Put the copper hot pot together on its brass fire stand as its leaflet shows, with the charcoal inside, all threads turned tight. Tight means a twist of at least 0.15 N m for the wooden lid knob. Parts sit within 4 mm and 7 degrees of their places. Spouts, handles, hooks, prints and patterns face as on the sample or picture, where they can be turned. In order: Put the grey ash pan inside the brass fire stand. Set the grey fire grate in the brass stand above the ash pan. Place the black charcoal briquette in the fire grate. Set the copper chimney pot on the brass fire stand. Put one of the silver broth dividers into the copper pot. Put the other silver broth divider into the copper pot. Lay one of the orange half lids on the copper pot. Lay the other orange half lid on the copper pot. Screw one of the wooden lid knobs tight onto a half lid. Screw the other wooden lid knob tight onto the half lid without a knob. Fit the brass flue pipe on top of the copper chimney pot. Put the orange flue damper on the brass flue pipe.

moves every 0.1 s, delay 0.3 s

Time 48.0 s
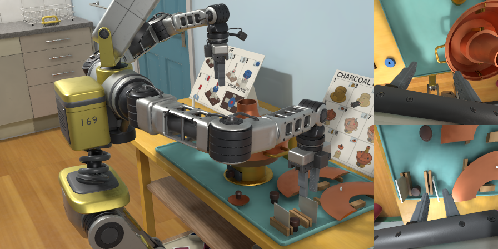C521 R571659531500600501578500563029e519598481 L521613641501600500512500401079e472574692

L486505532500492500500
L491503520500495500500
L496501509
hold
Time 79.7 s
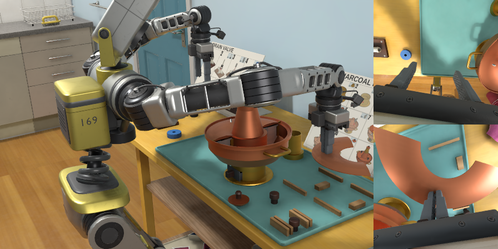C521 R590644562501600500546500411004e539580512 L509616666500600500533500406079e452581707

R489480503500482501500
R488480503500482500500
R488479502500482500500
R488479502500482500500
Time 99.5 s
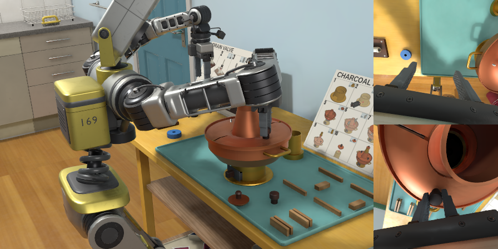C521 R551637581502600498551501586026e538578511 L509616666500600500533500406079e452581707

R501500501502554498500
R501501501502555498500e498494500
R501501500501555498500
R500500500501554498500
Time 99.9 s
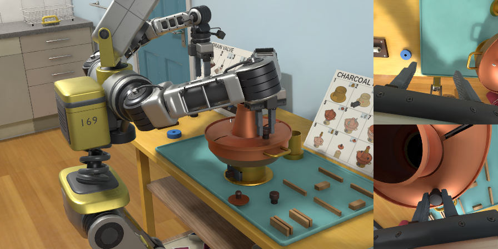C521 R551637581501600498598499522026e537576512 L509616666500600500533500406079e452581707

R500500500501554498500
R500500500501554498500e498492502
R500500500500554499500
R500500500500554499500
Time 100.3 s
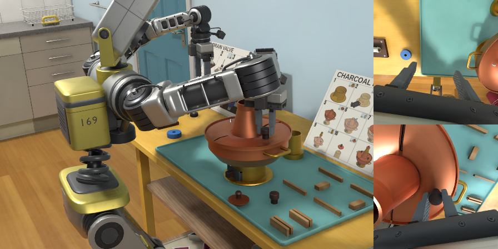C521 R552637582501600499582499443026e537574512 L509616666500600500533500406079e452581707

R501501500501555499500e498493502
R501501500501555499500
R500500500501554499500
R500500501501554499500
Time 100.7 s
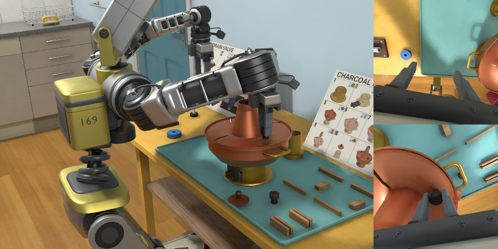C521 R552637582502600499515499401026e536572512 L509616666500600500533500406079e452580707

R500500500501554499500e496490502
R500500500501554499500
R500500500502555499500
R501501500501551499500
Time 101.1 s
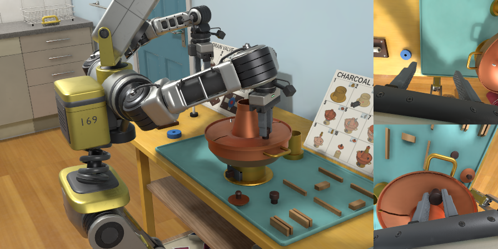C521 R552637582501600498438500422026e535569513 L509616666500600500533500406079e452580707

R501501500501531499500
R501500501501511498500
hold
R500501500500500499500
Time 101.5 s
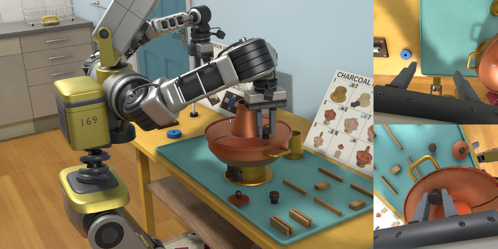C521 R552637581501600498401500486026e534566514 L509616666500600500533500406079e452581707

R500501500500496499511
R500501500500477499500
R500500500499456500500
R500500500499447500500e502505499
